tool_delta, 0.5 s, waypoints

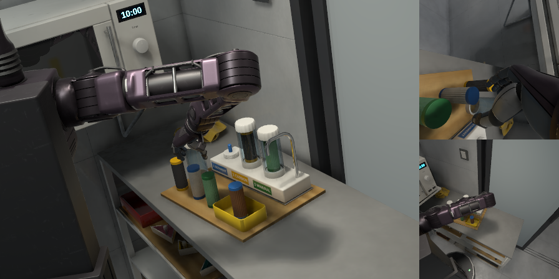R -177 703 1474, 17 89 42, -93 0 37, 53, tips 13 6 104, 18 72 106, 3 72 105, -11 72 102, -23 74 92. Base. Camera 845, -8 41 91, 98 18 0

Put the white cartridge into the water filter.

R496512506499500499501t500500500i500500500m500500500r500500500l499501500 B500500500
